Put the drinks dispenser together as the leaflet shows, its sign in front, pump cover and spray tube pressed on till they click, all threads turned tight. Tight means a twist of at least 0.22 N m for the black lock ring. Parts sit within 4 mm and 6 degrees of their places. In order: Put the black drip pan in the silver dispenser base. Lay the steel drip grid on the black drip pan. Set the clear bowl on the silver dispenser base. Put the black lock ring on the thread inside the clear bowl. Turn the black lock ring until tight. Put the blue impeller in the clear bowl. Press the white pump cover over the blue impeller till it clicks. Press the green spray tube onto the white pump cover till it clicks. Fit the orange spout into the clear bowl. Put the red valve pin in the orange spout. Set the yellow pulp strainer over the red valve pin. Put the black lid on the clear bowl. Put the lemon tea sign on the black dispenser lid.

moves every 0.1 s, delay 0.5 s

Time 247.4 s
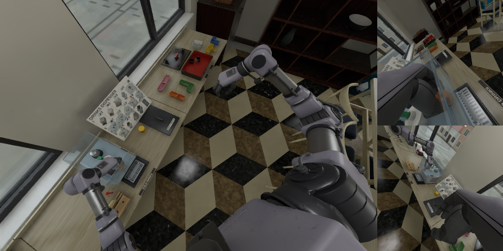C567 R541638355500600500401500489030t515524624i522569625m505569625r489540566l473537559e614605298 L393699267502600497459498409022t515472624i522434625m505436625r488458556l472460551e435649190

L500506500
L500506500
L500505500
L500505500
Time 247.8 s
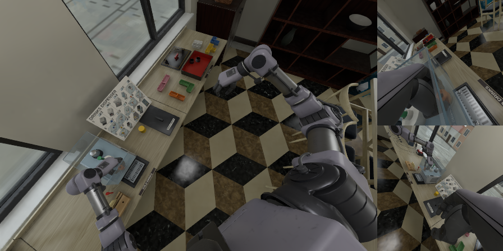C567 R541638355500600500401500489030t515524624i522569625m505569625r489540566l473537559e614605298 L393702267502600497459498409022t515472624i522434625m505436625r488458556l472460551e435649190

L500504500
hold
L500501500
hold
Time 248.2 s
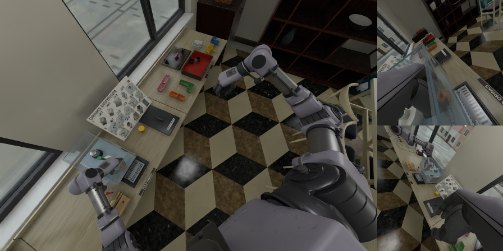C567 R541638355500600500401500489030t515524624i522569625m505569625r489540566l473537559e614605298 L393704267502600497459498409022t515472624i522434625m505436625r488458556l472460551e436649191

hold
L500500500t500492499i500504499m500504499
Lt500499500i500501500m500501500
Lt500501500i500499500m500499500
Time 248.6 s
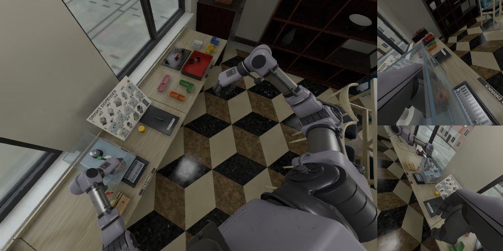C567 R541638355500600500401500489030t515524624i522569625m505569625r489540566l473537559e614605298 L393705267502600497459498409022t515472624i522434625m505436625r488458556l472460551e436649191

L500500500
Li500498500m500498500
L500497500t500500499
L500485500t500504500i500496500m500495500
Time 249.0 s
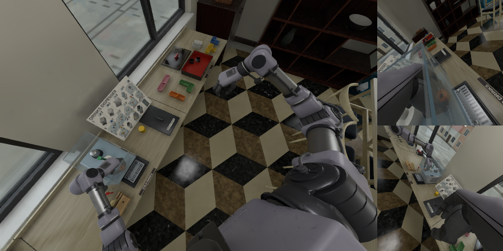C567 R541638355500600500401500489030t515524624i522569625m505569625r489540566l473537559e614605298 L393705267502600497459498409023t515473624i522434625m505436625r488458556l472460551e436649191

L500471500t500508500i501493500m500490500r500501504l500501503
L499455499r500502506l500501504
L498446498t500503500m500495500r500502508l500501505
L493442492500497500500t500501500l500501505
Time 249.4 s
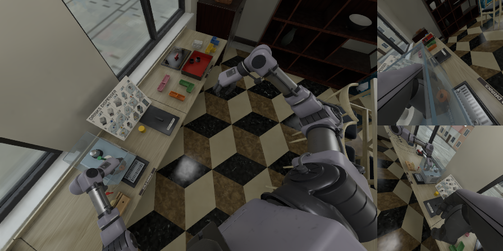C567 R541638355500600500401500489030t515524624i522569625m505569625r489540566l473537559e614605298 L393705267502600497459498409026t515475624i522432625m505435625r488458556l472460551e436649191

L487444484500494500500r500500504
L478454471500490500500
L470467461500486500500l500500501
L465482455501484500500r500500501
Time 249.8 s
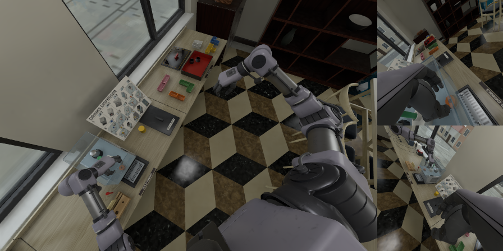C567 R541638355500600500401500489030t515524624i522569625m505569625r489540566l473537559e614605298 L393690267502600497459498409041t515482624i523425625m505425625r489459560l473461555e434648189

L463494453501483501500
L464509452501482501500
L466522456501484501500
L472538464501487501500
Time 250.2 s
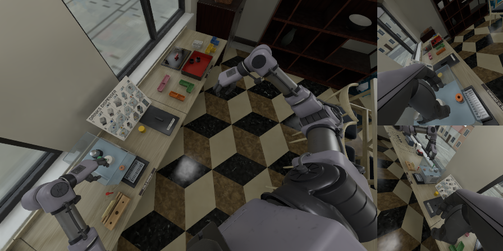C567 R541638355500600500401500489030t515524624i522569625m505569625r489540566l473537559e614605298 L386669258501600498470498405042t515482624i523425625m505425625r489460565l473462559e424644178

L480549476501491501500
L490559487500495500500
L496562494500498500500
L500563499
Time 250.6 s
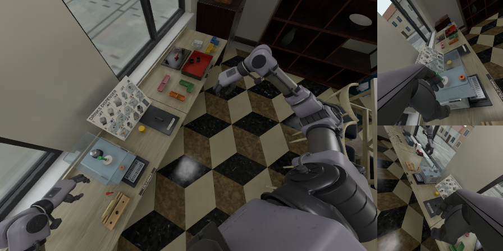C567 R541638355500600500401500489030t515524624i522569625m505569625r489540566l473537559e614605298 L370668238500600499495499400042t515482624i523425625m505425625r489460566l473462559e410627149

L501563501
L502557502
L501549501
L501537500
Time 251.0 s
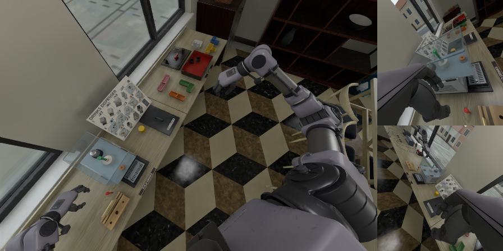C567 R541638355500600500401500489030t515524624i522569625m505569625r489540566l473537559e614605298 L363690229501600500507500400042t515482624i523425625m505425625r489460566l473462559e414627144

L500527501
L500514501
hold
hold
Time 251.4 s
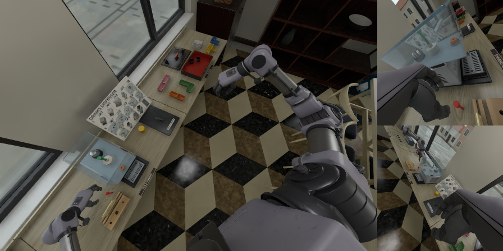C567 R541638355500600500401500489030t515524624i522569625m505569625r489540566l473537559e614605298 L363715229501600500507500400042t515482624i523425625m505425625r489460566l473462559e422639157

hold
L500512500t500499500i500502500m500501500
L501523499t500495500i500505500m500505500
L501522500
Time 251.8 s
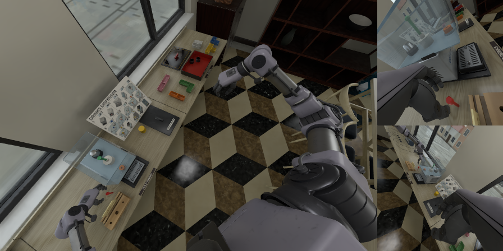C567 R541638355500600500401500489030t515524624i522569625m505569625r489540566l473537559e614605298 L363725229500600500507500400042t515482624i523425625m505425625r489460566l473462559e423642165

L500516500500500501500t500496500i500505500m500505500
Lt500497500i500505500m500505500
Lt500497500i500505500
L500500499t500497500i500505500m500505500
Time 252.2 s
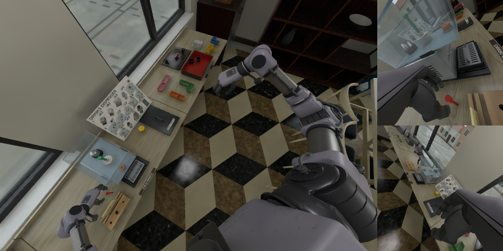C567 R541638355500600500401500489030t515524624i522569625m505569625r489540566l473537559e614605298 L363728228500600500507500400041t515482624i523426625m505426625r489460566l473462559e423643167

Lt500496500i500505500m500505500
L500500500t500496500i500505500m500505500
Lt500496500i499505500m500505500
Lt500496500i499505500m500505500
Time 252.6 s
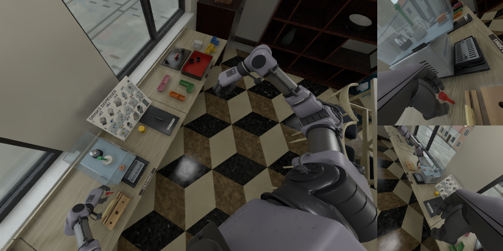C567 R541638355500600500401500489030t515524624i522569625m505569625r489540566l473537559e614605298 L363734229500600500507500400029t515476624i522433625m505432625r489460566l473462559e423643172

Lt500496500i499506500m500505500
Lt500501500i500502500m500505500
Lt500501500m500505500
Li500500499m500503500
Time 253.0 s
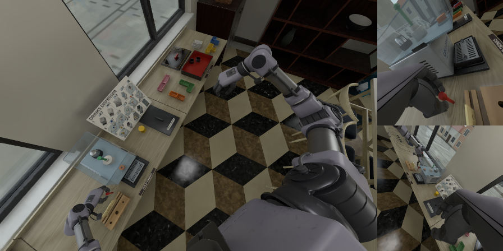C567 R541638355500600500401500489030t515524624i522569625m505569625r489540566l473537559e614605298 L363734228499600500507500400019t515472624i522439625m505438625r489460566l473462559e423643172

Lt501492499i500505499m500501499r500500499
Lt501486497i499507498m500502498r500500497l500500497
Lt501488497
L500498500t501489497i499507498m500504498r500500497
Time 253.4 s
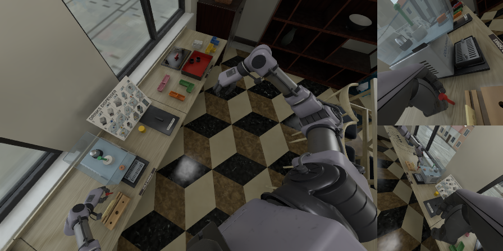C567 R541638355500600500401500489030t515524624i522569625m505569625r489540566l473537559e614605298 L363734229499600500507500400014t515472625i521442626m505444625r489460566l473462559e423643172

L500485500r500500497l500500498
L500470500t501489497i499508497l500500498
L500455499r500500497l500500498
L500444500500500500500t501487497i499509497m500505498l500499498
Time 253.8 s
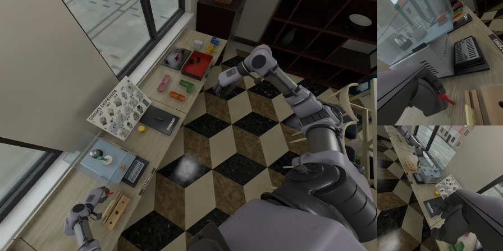C567 R541638355500600500401500489030t515524624i522569625m505569625r489540566l473537559e614605298 L363734229499600500507500400011t515470624i521443626m505444625r489460564l473462558e423643172

L501439501500501500500t502486496i499509497m500506497r500499497l500499498
L502439503500502500500l500499498
L503438505500503500500r500499498l500499498
L504437507500503499500r500499498
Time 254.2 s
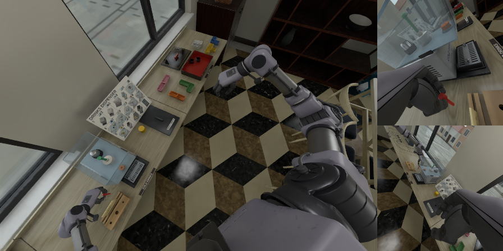C567 R541638355500600500401500489030t515524624i522569625m505569625r489540566l473537559e614605298 L363725228499600500507500400011t515469624i521443626m505444625r489460561l473462555e424643167

L506437508500504499500
L507439509500505499500
L508439511500507499500
L509440513500507499500
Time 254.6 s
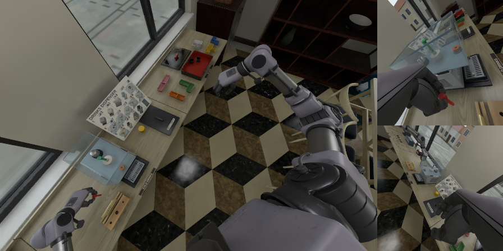C567 R541638355500600500401500489030t515524624i522569625m505569625r489540566l473537559e614605298 L363699229498600500505500400010t515469624i521443626m505445625r488459558l473461552e421636151

L513443517500507499500
L518447523500508499500
L526464533500508499500
L533483542500508500500
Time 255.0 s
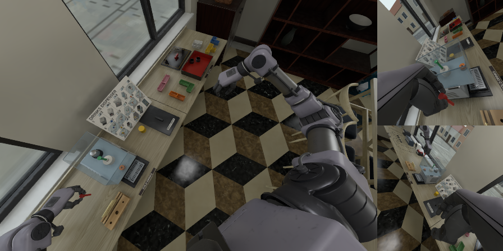C567 R541638355500600500401500489030t515524624i522569625m505569625r489540566l473537559e614605298 L366672233498600499498499400010t515469624i521443626m505445625r488458556l472460551e410622142

L535506546500510500500
L534522545499511500500
L528538536499512500500
L522549528499512500500
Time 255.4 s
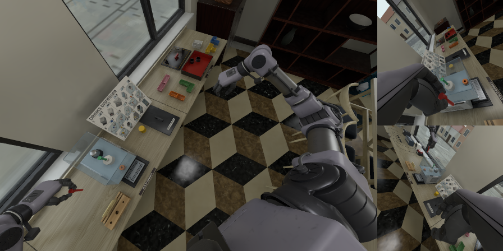C567 R541639355500600500401500489030t515524624i522569625m505569625r489540566l473537559e614605298 L373649241499600499487499401010t515469624i521443626m505445625r488458556l472460551e401612143

L515554519499510500500i499510496m500505498r500499500l500499499
L511554513500507500500
L506545506500504500500
L502534501
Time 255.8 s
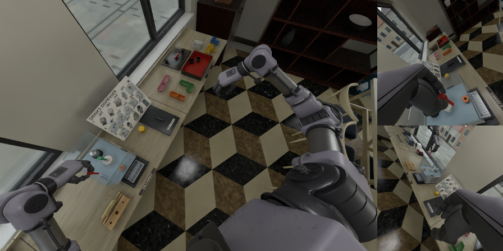C567 R541638355500600500401500489030t515524624i522569625m505569625r489540566l473537559e614605298 L387653260499600499473499404010t515469624i521443626m505445625r488458556l472460551e415638173

L499524500
L500518500
L500511500
hold
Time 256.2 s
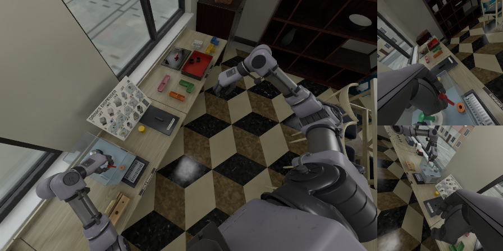C567 R541638355500600500401500489030t515524624i522569625m505569625r489540566l473537559e614605298 L394675267499600498460498408010t515469624i521443626m505445625r488457556l472459550e431647188

hold
hold
hold
hold
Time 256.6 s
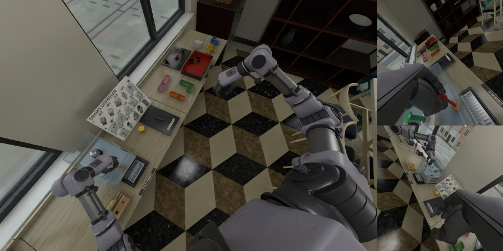C567 R541638355500600500401500489030t515524624i522569625m505569625r489540566l473537559e614605298 L394685267499600498459498409010t515469624i521443626m505445625r488457556l472459550e434649189

L499501500500500499500
L499503500
L499504500501500498500
L500504500501500498500
L499504499
L500505499
L500506500
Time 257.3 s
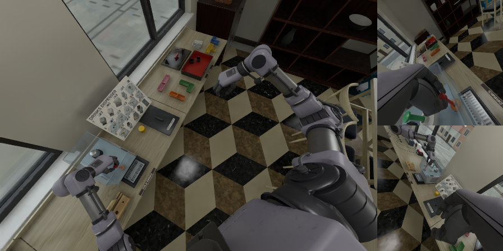C567 R541638355500600500401500489030t515524624i522569625m505569625r489540566l473537559e614605298 L393686267500600498460498409010t515469624i521443626m505445625r488457556l472459550e435649189

L500506500
L500505500
L500505500
L500506500
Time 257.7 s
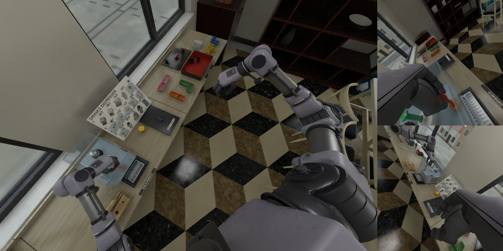C567 R541638355500600500401500489030t515524624i522569625m505569625r489540566l473537559e614605298 L393687267502600499460500409010t515469624i521443626m505445625r488457556l472459550e434648188

L500506500
L500506500
L500505500
L500505501
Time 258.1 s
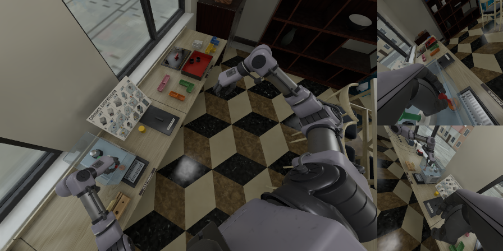C567 R541638355500600500401500489030t515524624i522569625m505569625r489540566l473537559e614605298 L393690267502600499460500409010t515469624i521443626m505445625r488457556l472459550e434649188

L500506500
L500506500
L500505500
L500505500
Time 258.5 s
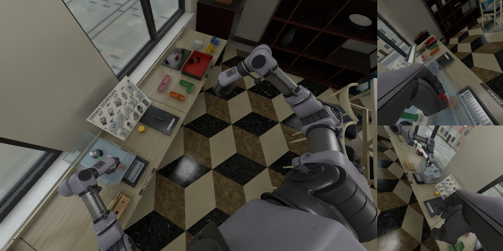C567 R541638355500600500401500489030t515524624i522569625m505569625r489540566l473537559e614605298 L393693267502600499460500409010t515469624i521443626m505445625r488457556l472459550e435649188

L500505500
L500506500
L500506500
L500505500
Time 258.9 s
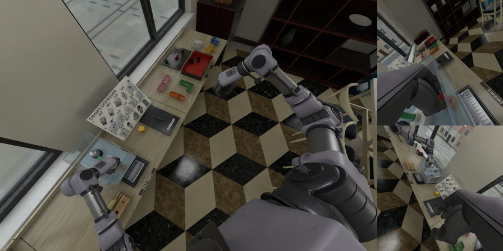C567 R541638355500600500401500489030t515524624i522569625m505569625r489540566l473537559e614605298 L393695267502600499460500409010t515469624i521443626m505445625r488457556l472459550e435649189

L500505500
L500506500
L500506500
L500506500
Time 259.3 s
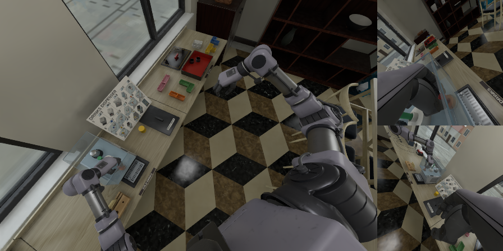C567 R541638355500600500401500489030t515524624i522569625m505569625r489540566l473537559e614605298 L393697267502600499460500409010t515469624i521443626m505445625r488457556l472459550e436649189

L500505500
L500503500
hold
hold
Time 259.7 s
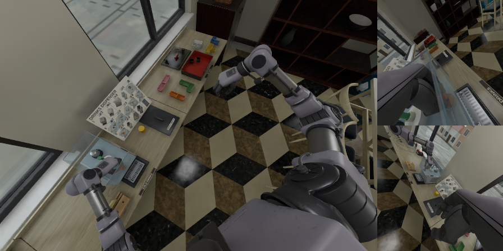C567 R541638355500600500401500489030t515524624i522569625m505569625r489540566l473537559e614605298 L393700267502600499460500409010t515469624i521443626m505445625r488457556l472459550e436649190

R506512499500503500500t500498500i500502500m500502500 Lt502489497i499508497m500503498
R513526497500507500500t500494500i501506500m500506500 Lt501496499i500503499m500501499
R521539495500511500500t500491500i501509500m500509500 Lt500501500i500499500m500499500
R524546495500514500500t500489500i501510500m500510500
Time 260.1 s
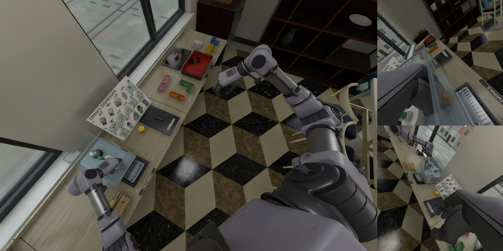C567 R541638355500600500401500489030t515524624i522569625m505569625r489540566l473537559e614605298 L393702267502600499460500409010t515469624i521443626m505445625r488457556l472459550e436649190

R527552495500515500500t500489500i501510500m500511500 Lt500501500i500499500m500499500
R527552495501515500500t500489500i501511500m500511500 L500497500m500499500
R528553495501515500500t500489500i501511500m500511500 L500487500t500503500i500497500m500497500
R528553494500515500500 L500474499t500506500i501492500m500491500r500501503l500501502
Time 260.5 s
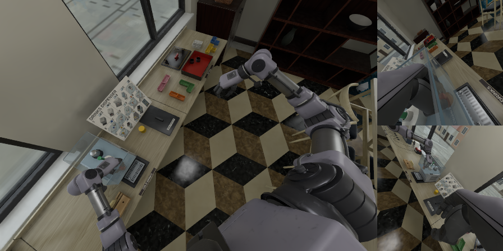C567 R544644354500600500400500494034t515522624i523572625m505572625r489540566l473537559e618602296 L393702267502600499460500409011t515470624i521443626m505444625r488457556l472459550e436649190

R526552494500515500500 L499460499t500508500i501489500m500488500r500501505l500501504
R526552495501515500500 L499450498t500505500m500490500r500501505l500501504
R527554495501516500500 L497445493500499500500t500502500r500501505l500501505
R527554494500516500500 L495448483500497500500t500499500r500501505l500501504
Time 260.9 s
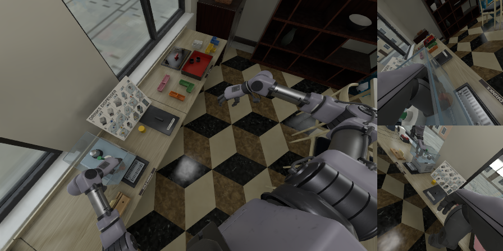C567 R555665352500600500401500515061t515509624i524585625m505585625r489540566l473537559e627592290 L393701267502600499460500409015t515472625i521441626m505443625r488457556l472459550e436649190

R528554493500515500500 L491457469500495500500t500498500r500501504l500501504
R526551494501514500500 L488471456500493500500i500500499l500501503
R523546495501513499500 L487484448500491500500
R518537496500511499500 L486495446500491500500
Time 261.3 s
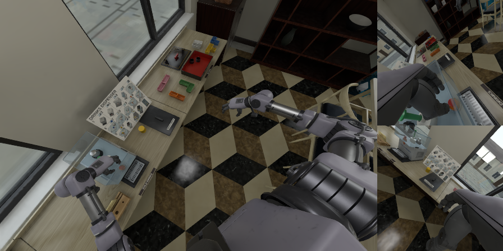C567 R567688350500600500407500537076t515501624i525592625m505592625r489540566l473537559e628604280 L393685267501600499460500409032t515479625i522431626m505431625r488458560l472460554e433648187

R511522498 L487502449500491500500
R503507499500502500500 L488506455501492500500
L492514467501495500500
L495526481500497500500
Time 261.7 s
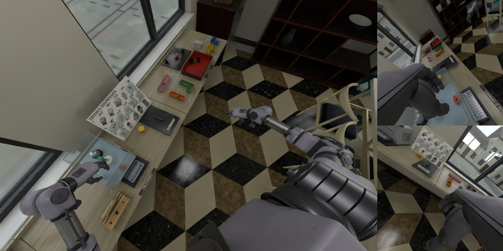C567 R579710347499600500418499557076t515501624i525592625m505592625r489540566l473537559e623621269 L390667255500600500466500406033t515477625i523430626m505430625r489460565l473462559e422642169

R501499502501500499500 L499527494
L501515499
hold
hold
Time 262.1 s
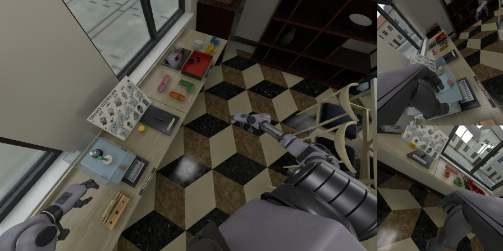C567 R584721346499600499424500565076t515501624i525592625m505592625r489540566l473537559e618627266 L384667233499600500479499402032t515477625i523430625m505430625r489460566l473462560e408614135

R500500500
B500500502
B502500508
B504500518
